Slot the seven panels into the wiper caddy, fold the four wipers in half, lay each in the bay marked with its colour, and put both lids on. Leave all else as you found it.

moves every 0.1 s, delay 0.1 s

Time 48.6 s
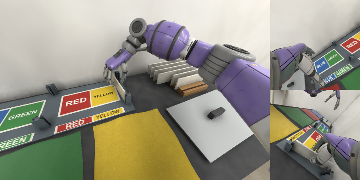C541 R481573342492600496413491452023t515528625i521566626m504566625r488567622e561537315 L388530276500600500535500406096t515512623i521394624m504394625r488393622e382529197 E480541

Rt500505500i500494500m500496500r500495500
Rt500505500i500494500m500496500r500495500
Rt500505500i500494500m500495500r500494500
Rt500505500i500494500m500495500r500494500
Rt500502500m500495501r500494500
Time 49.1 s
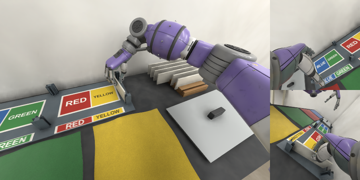C541 R482572342492600496413491452006t515537625i521556626m504559625r488558622e562537314 L388530276500600500535500406096t515512623i521394624m504394625r488393622e382529197 E480541

Rt500500499i500499499m500495500r500499500
Rm500495500r500500499
Rt500513497i500493498m500499499r500498499
Rt501522493i499488496m501498497r500497499
Rt502527490i499485495m501496497
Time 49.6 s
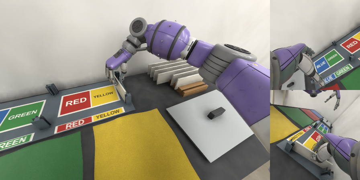C541 R482572342492600496413491452003t515536625i521554626m504554626r487554622e562537314 L388530276500600500535500406096t515512623i521394624m504394625r488393622e382529197 E480541

Rt502525490i499485494m501494497r501496498
Rt502524490m500494497
hold
Rt502524490
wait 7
Rt503524490i497484493m500495498
hold
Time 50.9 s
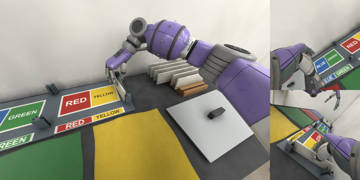C541 R482572342492600495413491452001t516538625i522553626m504554625r488554622e562537314 L388530276500600500535500406096t515512623i521394624m504394625r488393622e382529197 E480541

hold
hold
R499499501
R499496501
R499493500
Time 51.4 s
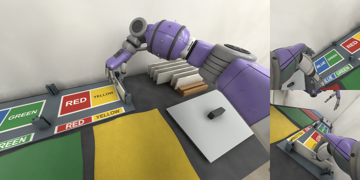C541 R482572342493600495413491452000t515538625i519554626m503554625r488554621e562537315 L388530276500600500535500406096t515512623i521394624m504394625r488393622e382529197 E480541

R499490499
R499487499
R499484500
R500482500m501496498r500499500
R500482500
